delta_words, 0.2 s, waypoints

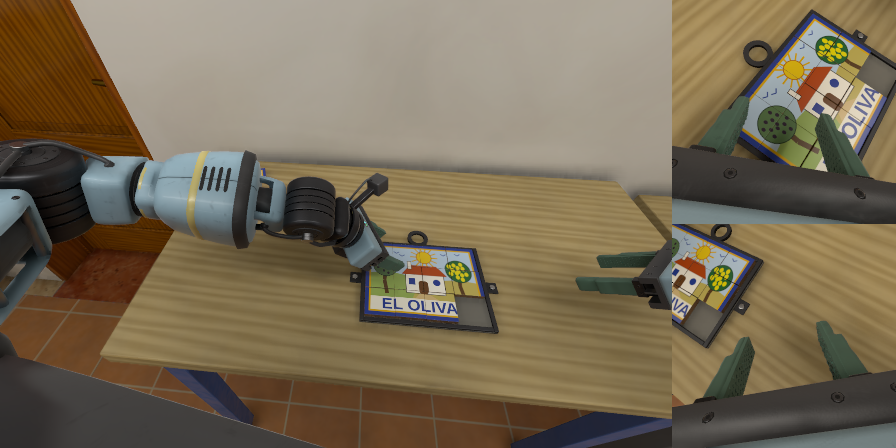R 421 413 279, -39 76 52, 81 1 59, 64. L 95 447 355, 63 73 26, 33 5 -94, 68. Base. Head 14 47. Camera 520, 0 73 68, 100 0 0

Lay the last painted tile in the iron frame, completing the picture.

R left 1 tipaway 0 L left 65 up 1 away 60 ccw 17 tipright 1 B500500500
